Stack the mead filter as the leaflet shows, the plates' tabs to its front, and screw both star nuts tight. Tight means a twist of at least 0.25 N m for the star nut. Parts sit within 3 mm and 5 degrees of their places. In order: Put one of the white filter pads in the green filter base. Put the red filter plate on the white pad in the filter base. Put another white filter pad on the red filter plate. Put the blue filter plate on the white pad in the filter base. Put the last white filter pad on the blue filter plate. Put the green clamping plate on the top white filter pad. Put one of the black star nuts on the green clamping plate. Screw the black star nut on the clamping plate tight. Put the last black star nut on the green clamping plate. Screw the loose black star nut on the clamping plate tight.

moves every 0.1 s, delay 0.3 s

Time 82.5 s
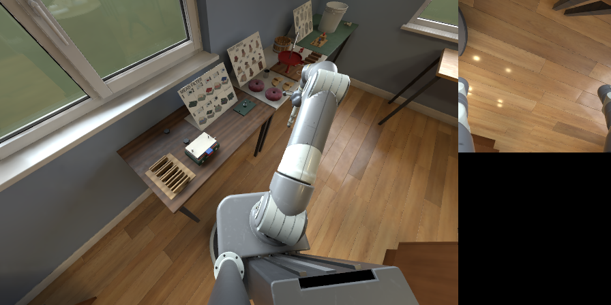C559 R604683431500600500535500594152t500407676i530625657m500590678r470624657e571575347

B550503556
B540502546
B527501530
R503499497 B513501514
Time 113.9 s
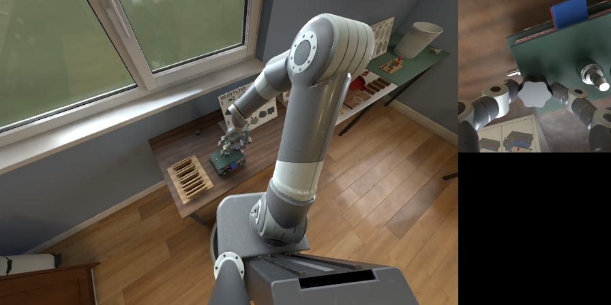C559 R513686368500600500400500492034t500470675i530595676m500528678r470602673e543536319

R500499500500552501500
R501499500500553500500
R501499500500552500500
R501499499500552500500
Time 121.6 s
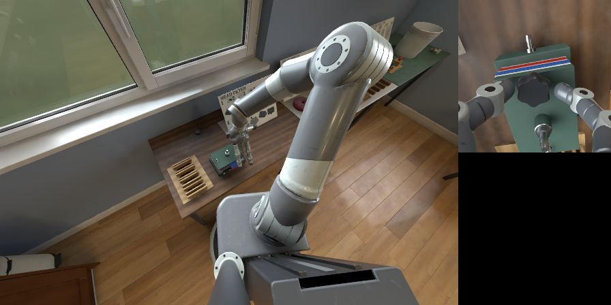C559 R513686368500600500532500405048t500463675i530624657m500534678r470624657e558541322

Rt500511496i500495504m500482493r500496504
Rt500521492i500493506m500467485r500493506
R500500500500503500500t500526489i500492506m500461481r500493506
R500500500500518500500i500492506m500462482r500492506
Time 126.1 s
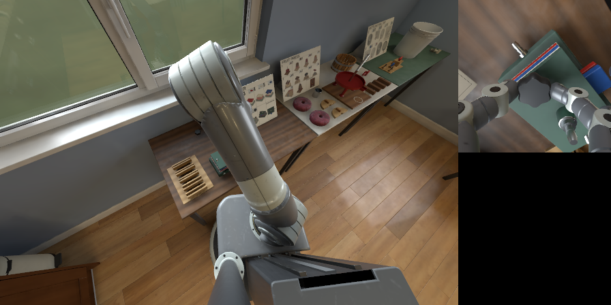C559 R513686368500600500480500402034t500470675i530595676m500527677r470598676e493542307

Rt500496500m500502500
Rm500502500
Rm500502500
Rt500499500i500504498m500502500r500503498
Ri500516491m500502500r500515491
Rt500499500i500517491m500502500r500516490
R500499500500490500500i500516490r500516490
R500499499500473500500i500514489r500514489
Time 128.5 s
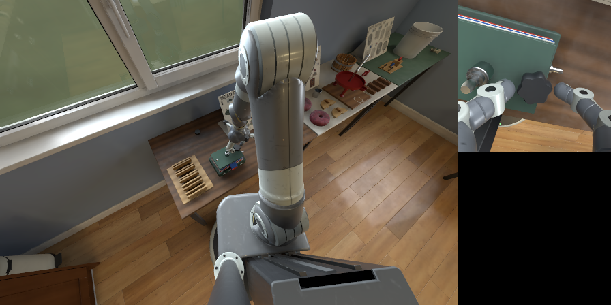C559 R513685368500600500566500576047t500464676i530624657m500534678r470624657e520534313

R500500500500448500500
R501500500500448500500
R500500500500448500500
R500500499500449500500
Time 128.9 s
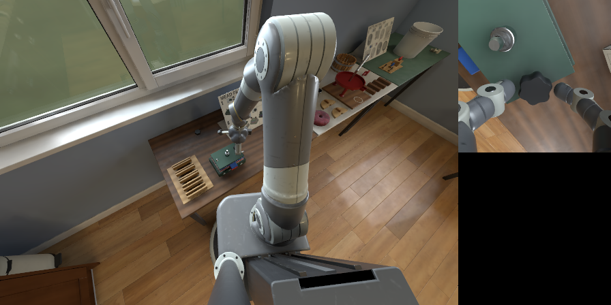C559 R513685368500600500489500599047t500464676i530624657m500534678r470624657e527534314

R500500500499449500500
R501500500499448500500
R500500500500448500500
R500500500500448500500e520504505
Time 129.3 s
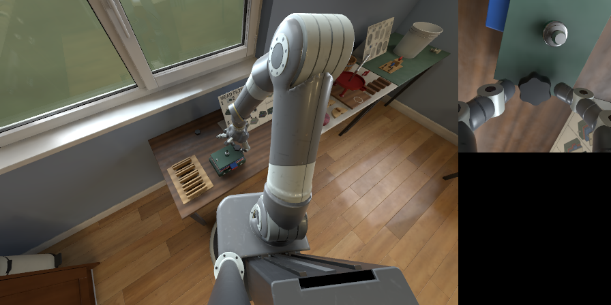C559 R513685368500600500420500560047t500464676i530624657m500534678r470624657e534534316

R500500500500448500500
R501500501500448500500
R500501500500448500500
R499501499500448500500m500502500
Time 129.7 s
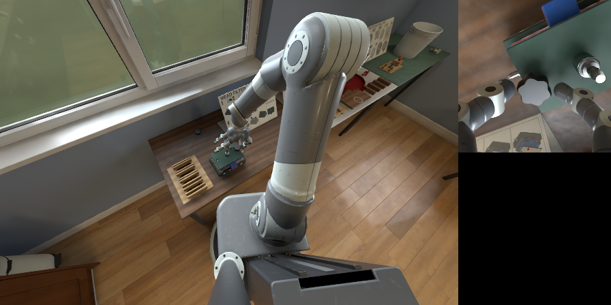C559 R513685368501600500401500483047t500464676i530624657m500534678r470624657e542536318

R500501499500448500500m500501500
R500502500500448500500
R500502500500450500500
R500502500500455500500
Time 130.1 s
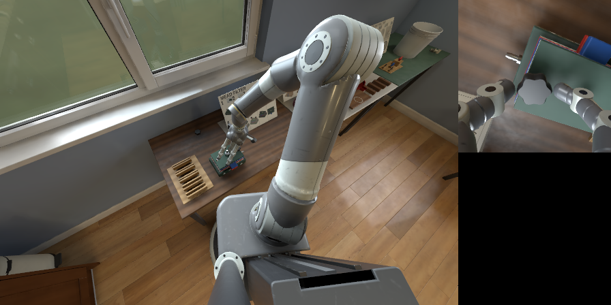C559 R513685368500600500445500416047t500464676i530624657m500534678r470624657e550538320

R500501500500468500500
R500500500500486500500
R500500500500497500500
R500500500
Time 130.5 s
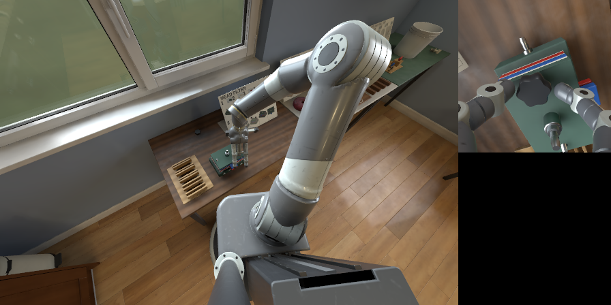C559 R513686368500600500519500402047t500464676i530624657m500534678r470624657e557541322

hold
Rt500508500m500492500
Rt500502500m500497500
Rt500510498i500496504m500484496r500496504
Rt500499500i500501500m500495500r500501500
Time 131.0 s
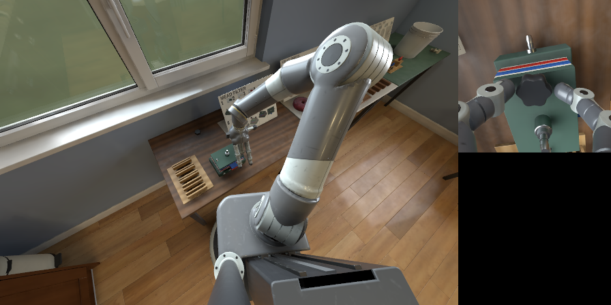C559 R513686368500600500532500405047t500464676i530624657m500534678r470624657e558542322

Rt500502500m500497500
Rt500513497i500499501m500482495r500498501
Rt500524492i500494505m500467486r500494505
Rt500528490i500490508m500461482r500492507
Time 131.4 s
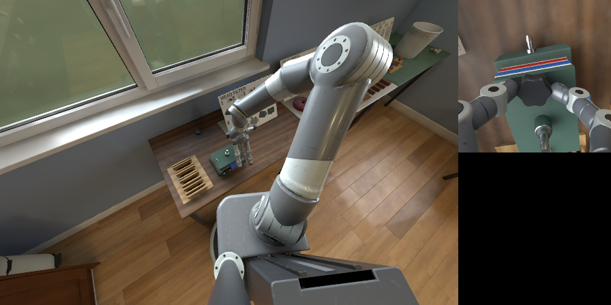C559 R513686368500600500532500405038t500468675i530623658m500528677r470623658e558541322

R500500500500510500500i500491507r500493505
R500499500500527500500t500527489i500492506m500460481r500494504
R500499499499541500500t500527490i500492505r500495503
R500499499499549500500i500492505r500493505
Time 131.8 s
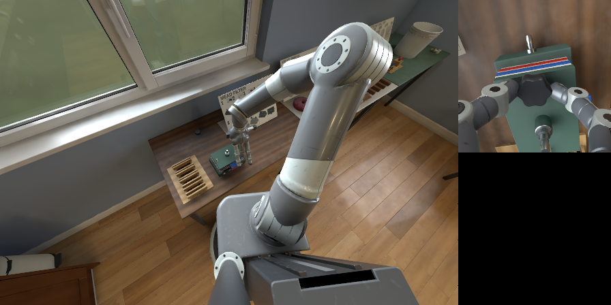C559 R513686368500600500532500405035t500470675i530619662m500527678r470616665e558542322

R500499499500552500500i500492505r500492505
R500499499500553500500i500492505
R500499499500553500500i500492504r500499500
R500499499499553500500r500499500
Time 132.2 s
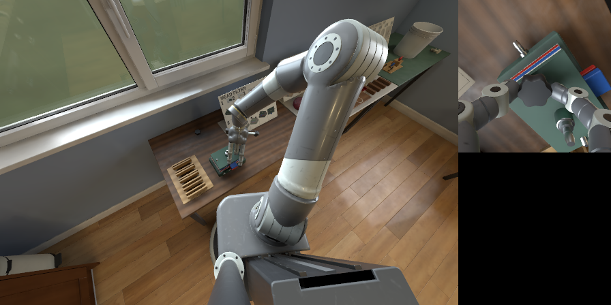C559 R513686368500600500475500403034t500470675i530608669m500527678r470609669e553540321

R500499499499553500500i500496502r500498501
R501499499500553500500i500496502r500495502
R500499499500553500500
R500499499500552500500r500496502
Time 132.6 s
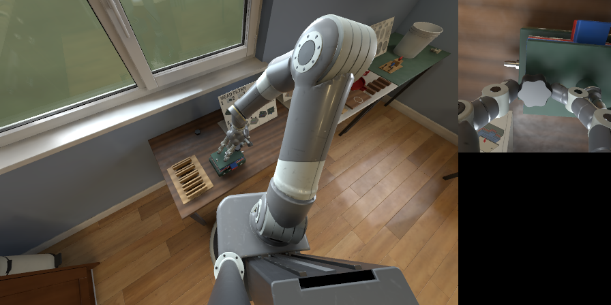C559 R513686368500600500412500453034t500470675i530599674m500527678r470604672e545537319

R500499499500552500500i500498501r500495502
R500499499500553501500
R500499499500553501500
R500499499500553500500
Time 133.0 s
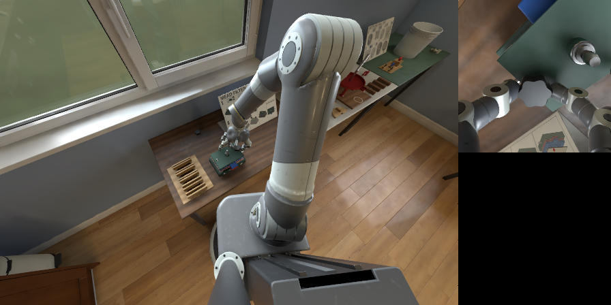C559 R513687368501600500406500533034t500470675i530596676m500527678r470599674e538536318

R500499499500552500500
R500499499500553500500
R500499499500553500500
R500499499501552500500
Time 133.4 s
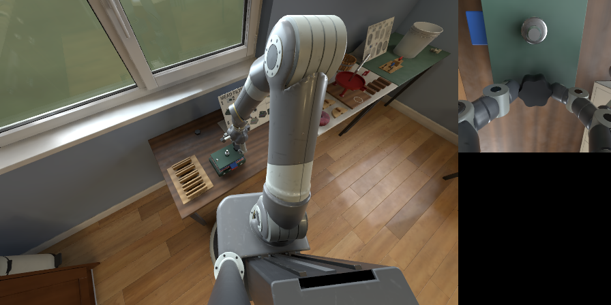C559 R513687368500600500460500592034t500470675i530595677m500528678r470594676e531535316

R501499499501552500500
R500499499500553500500
R500499499500553500500
R501499499500553499500
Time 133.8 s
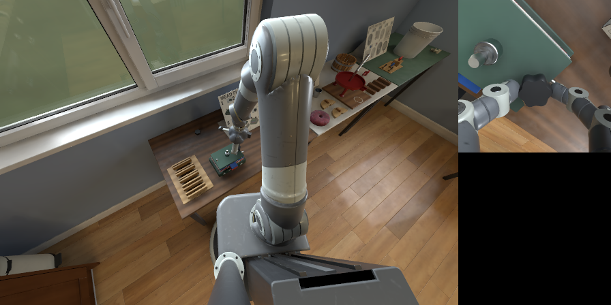C559 R513687368500600500540500592034t500470675i530595677m500527678r470594676e524535314

R501499499500553499500
R501499499500552500500
R501499499500552500500
R500499499500552499500
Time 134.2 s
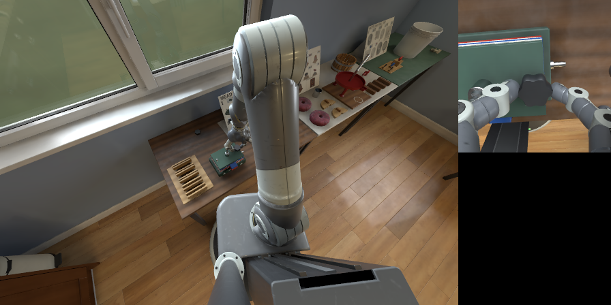C559 R513687368500600500595500532034t500470675i530595677m500527678r470594676e516536313

R500499499500553499500
R501499499500553499500
R501499499500553499500
R501499499500553499500
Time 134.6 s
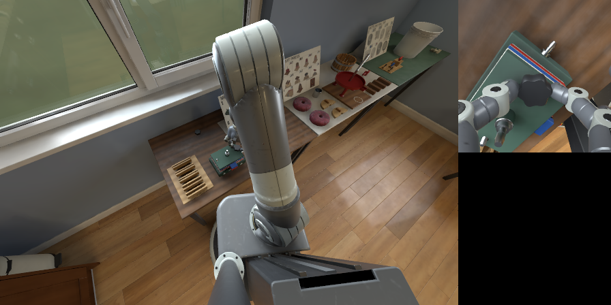C559 R513687368499600500588500453034t500470675i530595677m500527678r470594676e508537311

R501499499500551500500
R500499499500547500500
R500499499499534500500
R500499499499516500500
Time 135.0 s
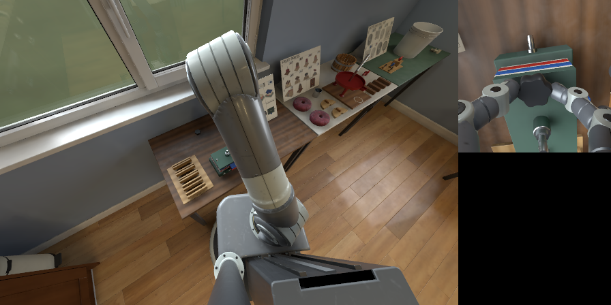C559 R513687368500600500526500403033t500470675i530595677m500527677r470594676e498540308

hold
hold
Rt500520493m500469487
Rt500507498m500489497
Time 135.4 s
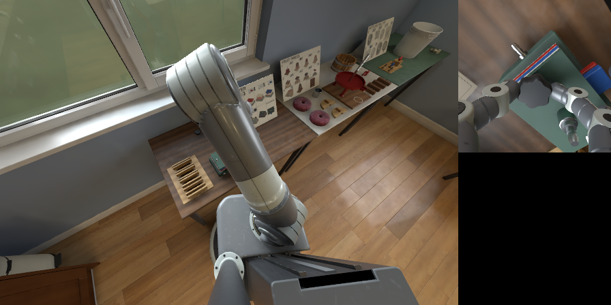C559 R514687368500600500477500403034t500470675i530595677m500527678r470594676e491543307

R499499499500502500500t500499500m500501500
Rt500498500m500502500
Rt500497500m500503500
Rt500497500m500504500
Rt500493500i500515492m500508500r500514493
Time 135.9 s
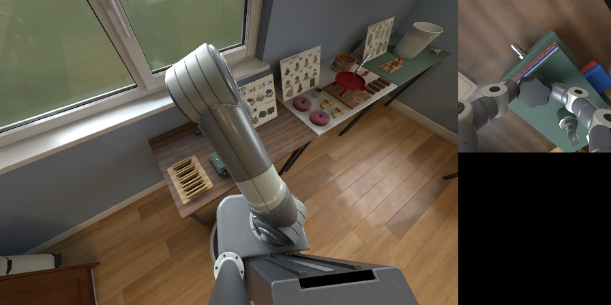C559 R513687368500600500476500403037t500468676i530595677m500528678r470594676e491543307

Rt500493500i500517491m500506500r500520489
Rt500496500i500517490r500522486
Ri500514490r500516489
R500499500i500511492m500501500r500512491
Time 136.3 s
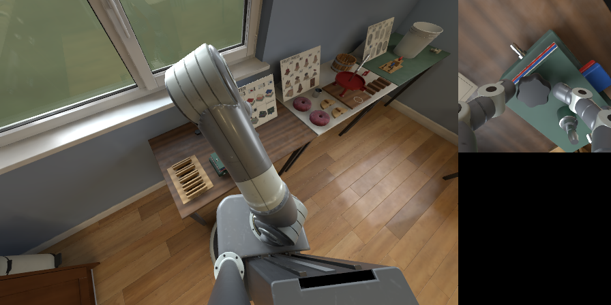C559 R513687368500600500475500403047t500464676i530601674m500534678r470601674e491543307

R500495500i500511491r500508494
R500490500
R501484500
R501480500i500502498e497495486
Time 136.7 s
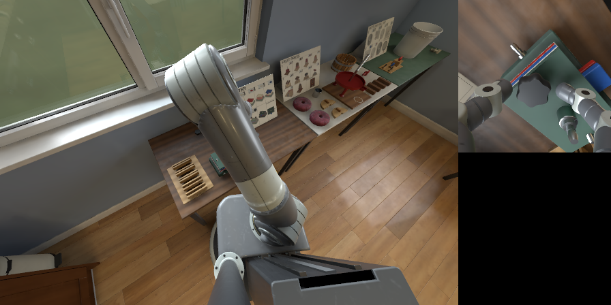C559 R513686368500600500475500403053t500461676i530619662m500537678r470622659e491543306

R500483500e495497487
R499488500e499497492
R500494501r500500499
hold
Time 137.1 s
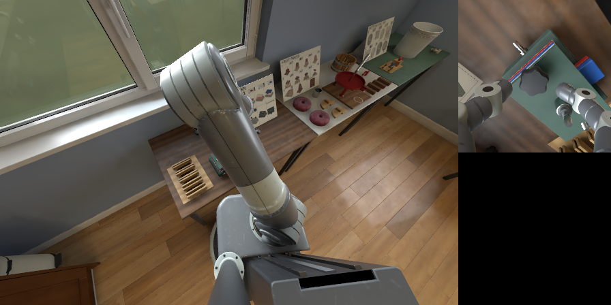C559 R513679368500600500475500403053t500461676i530624657m500537678r470624657e491540302

Rr500501499
Rr500505496
R500499500r500505496
R499495500500498500500r500503497
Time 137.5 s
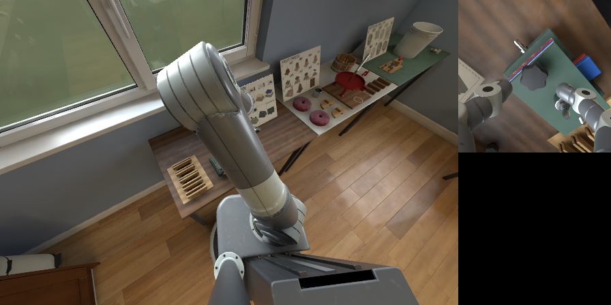C559 R513677368500600500475500403053t500461676i530624657m500537678r470621660e491540300

R497491500500496500500
R492488500500489500500
R486487501500480500500r500503497
R479489502500471500500
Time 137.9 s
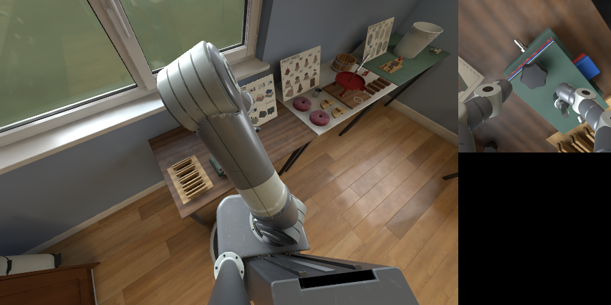C559 R513675368500600500478500403053t500461676i530624657m500537678r470624658e491539299

R473491503500463500500
R469493502500458500500
R468495502500456500500
R468496502500456500500r500503497
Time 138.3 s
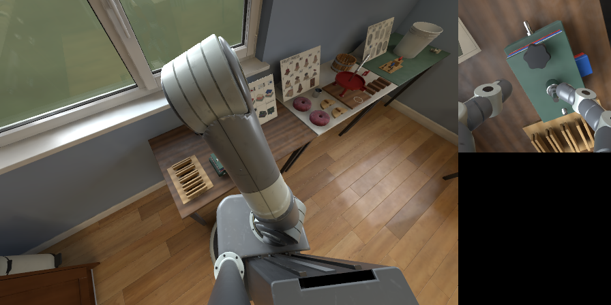C559 R505670368500600500514500401053t500461676i530625657m500537678r470622659e495536295

R467496503500456500500
R467495503500456500500
R468496503500456501500
R470498504499456501500
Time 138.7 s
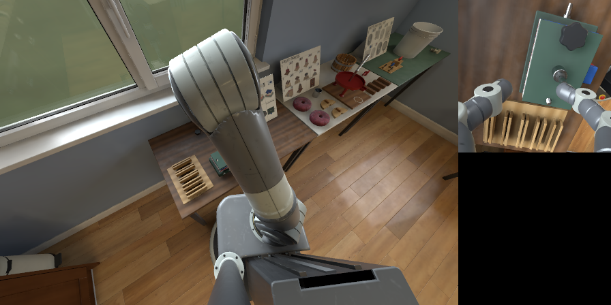C559 R491668369501600500574500432053t500461676i530625657m500537678r470623659e497534295

R472500506499455500500
R475504511500455500500
R478508516500456501500
R482512520500456501500
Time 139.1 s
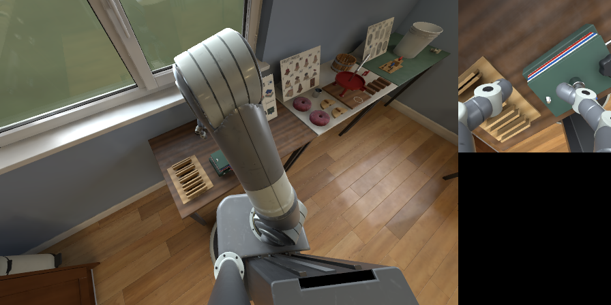C559 R477667371501600500600499495053t500461676i530625657m500537678r470622659e498535297

R485514523500456501500
R486515525500455501500
R487516525500456501500
R487516525500456501500
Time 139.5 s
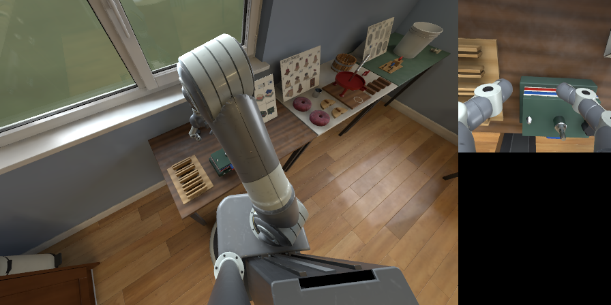C559 R468671379501600500579500561053t500461676i530625657m500537678r470622659e496539306

R486516525501455501500
R486516524501456501500
R486516524500456501500
R486516525500456500500
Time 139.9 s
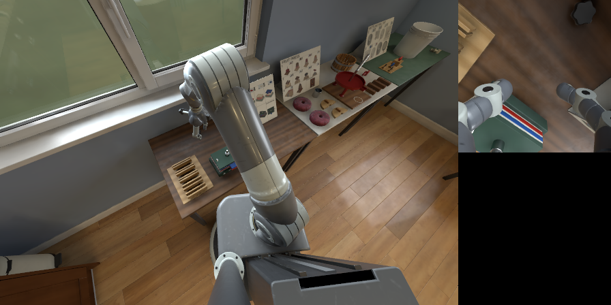C559 R461678390501600499521501598053t500461676i530625657m500537678r470622659e496548319

R487516525501456500500
R486516524501455501500
R487516524500456501500
R487517523500458501500
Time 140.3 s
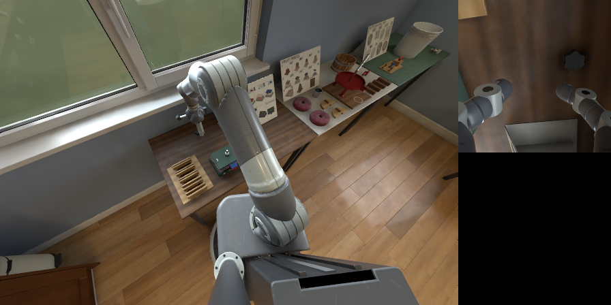C559 R455685401501600499453501588053t500461676i530625657m500537678r470622659e497558331

R488518521501461501500
R491517516501467501500
R494516511501475500500
R497513506501485500500
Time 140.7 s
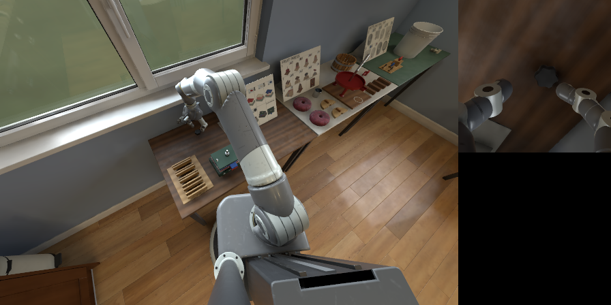C559 R449693411500600499408501540053t500461676i530625657m500537678r470622659e498572341

R498508502501492501500
R500504500
hold
hold
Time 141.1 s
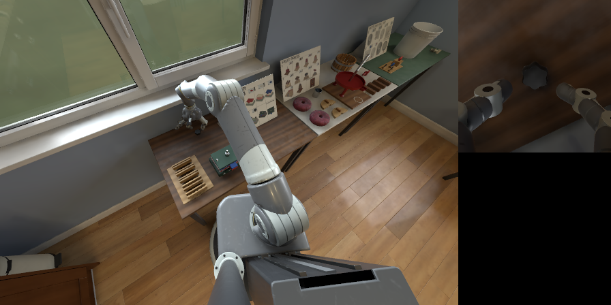C559 R447699415500600499400501508053t500461676i530625657m500537678r470622659e498582346

hold
R500505500
R500512500
R500518500
R500519500
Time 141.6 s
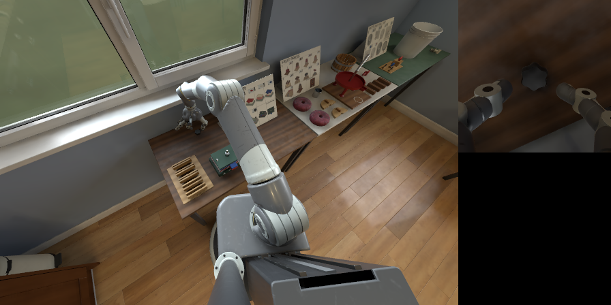C559 R446700415500600500400500506053t500461676i530625657m500537678r470622659e498582346

R500515500
R500510500500499500500
hold
R500501500500500500500
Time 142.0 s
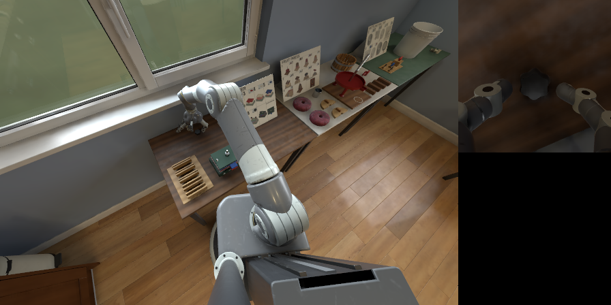C559 R446707415500600500400500507053t500461676i530625657m500537678r470622659e497586348

hold
hold
Rt500508500m500492500r500502498
Rt500511500m500488500
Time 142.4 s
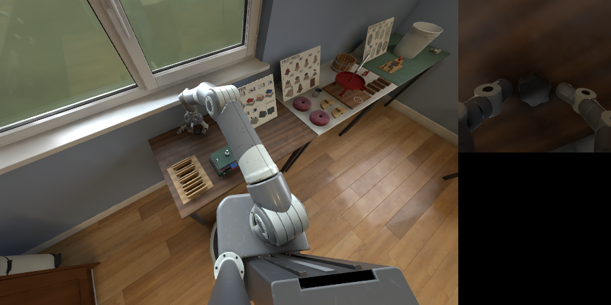C559 R446709416500600500400500506053t500461676i530625657m500537678r470622659e497588348

Rt500511500m500488500
Rt500501500m500499500r500503497
Rt500509497i500497503m500485495r500501499
Rt500519493i500493506m500469487r500498502
Rt500527490m500459481r500494504
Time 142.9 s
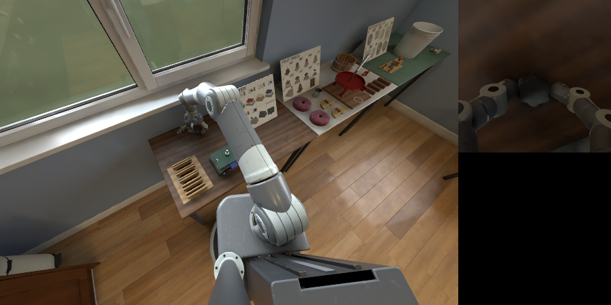C559 R446709416500600500400500506039t500468676i530625657m500530679r470621660e497588348

Ri500492506m500461482r500493506
R501497499t500527490i500492506m500460482r500492506
R501492498500499500500i500492506r500492505
R504487493500496500500t500522493i500492505m500467487r500492505
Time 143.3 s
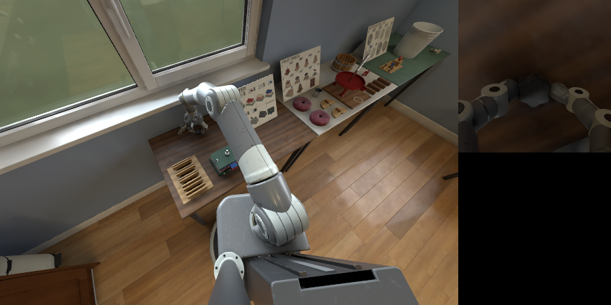C559 R446709415500600500400500506036t500469675i530619662m500528677r470618663e497588348

R509484486500491500500t500516495i500492505m500475491r500492505
R516483476500485500500t500513496i500492505m500479493r500492505
R521483466500478500500t500516495i500492505m500475491r500492504
R524483460500471500500t500519494i500492505m500471489r500496502
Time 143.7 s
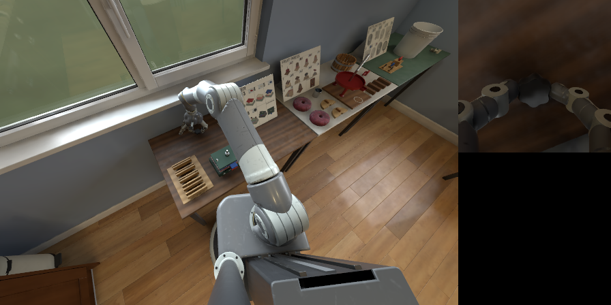C559 R447706414500600500400500503035t500469675i530611668m500528677r470608670e498585347

R525483457499465500500t500522493i500494503m500467487r500498501
R525482456499461499500t500524491i500497501m500463484r500497501
R525479456499457499500t500527490m500460481r500497501
R525477457499455499500i500498500
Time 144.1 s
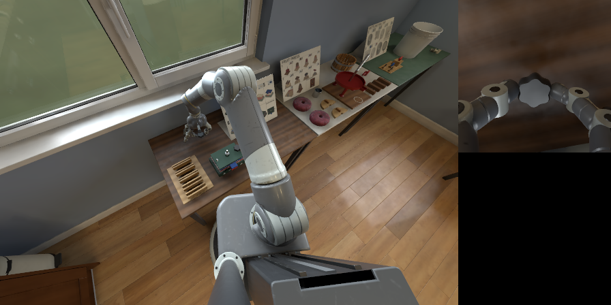C559 R456699400500600501405500470036t500469675i530601674m500528678r470599675e507567342

R525477458499455499500i500497501r500498501
R524478458499456500500t500526490
R524477457499455500500
R524479458499456499500
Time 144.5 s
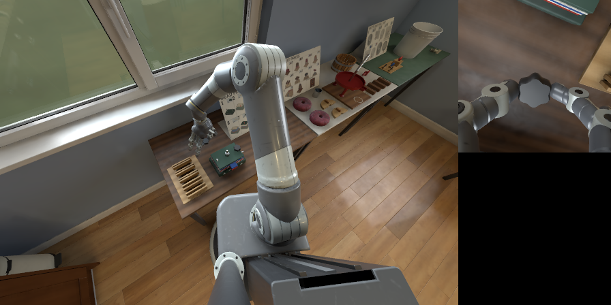C559 R467690381500600501443501418035t500470675i530597675m500528677r470596676e520551334

R522482461499458499500
R518488468499463499500
R514495476499470499500
R508502485498478500500
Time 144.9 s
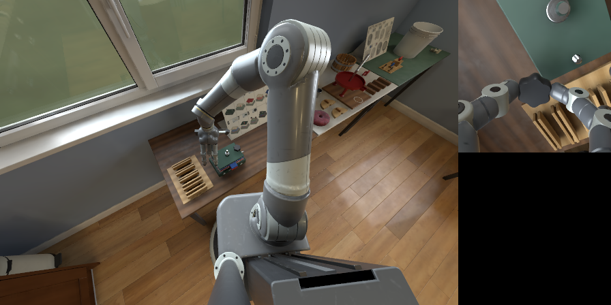C559 R478680362500600501508501400035t500470675i530595676m500528677r470595676e532539322

R503505494498487500500
R501505498499495500500
hold
Rt500521493i500498501m500466487r500498500
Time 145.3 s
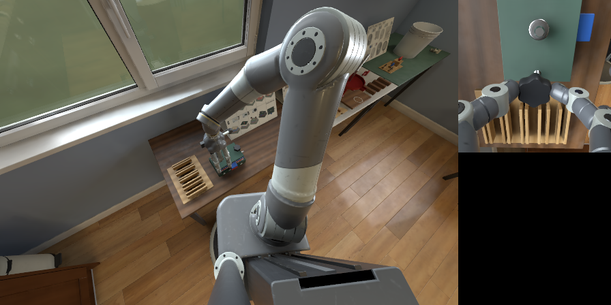C559 R484678351500600501553501415035t500470675i530595676m500528677r470595676e539534315

Rt500515495i500495502m500475491r500496501
Rt500511497i500496502m500481494
R500501500i500499500r500499500
R501504500i500502499r500501500
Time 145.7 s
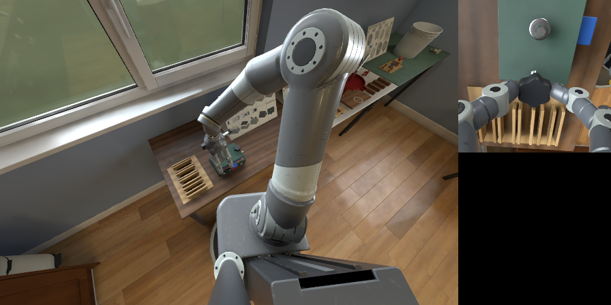C559 R484679350500600500557500418035t500470675i530595676m500528677r470594677e539535316

R501507501
R500509500r500502499
R500509500
R500508500
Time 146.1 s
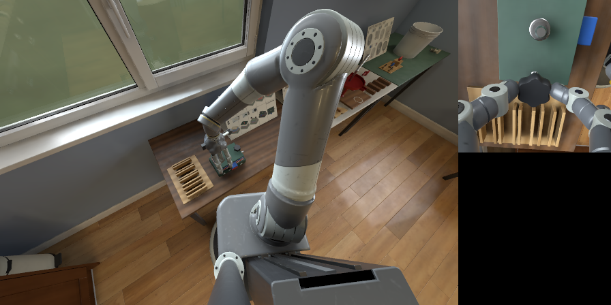C559 R485680350500600500557500417036t500469675i530592677m500528678r470592677e539535317

R501507500
R500505500
R500503500500509500500
R500502500500527500500t500515495i500501500m500477492r500501500
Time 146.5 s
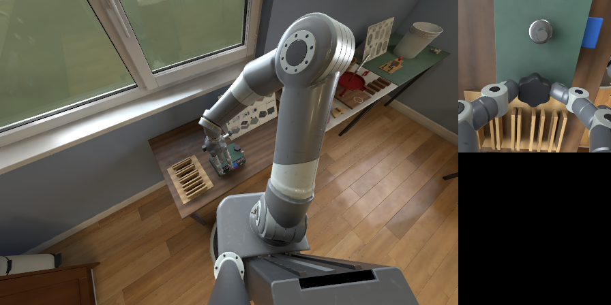C559 R485684350500600500557500418036t500469675i530593677m500528678r470593676e538537320

R500502500500542500500t500518494m500473490
R500502500500549500500t500520493m500469488
R500501500500553500500t500523492m500465485
R500501500500554500500t500525491m500461483
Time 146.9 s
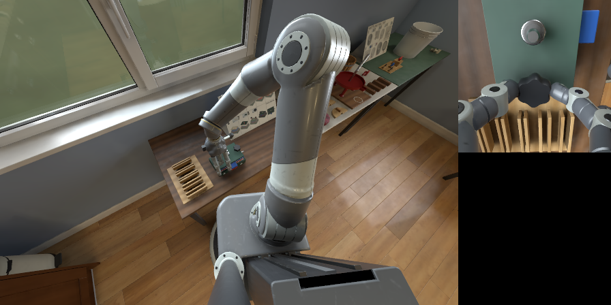C559 R485685350500600500540500408036t500469675i530593677m500528678r470594676e536537320

R500501500500554500500t500526490m500459481
R500501500500554500500
R500501500500553499500m500460482
R500501500500553500500
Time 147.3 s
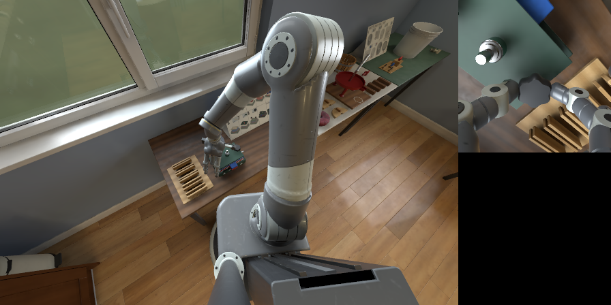C559 R485685350500600500463500407035t500470675i530594677m500528677r470595676e530535316

R500501500500554500500
R500501501500554500500
R500501501500553500500
R500501501500553500500
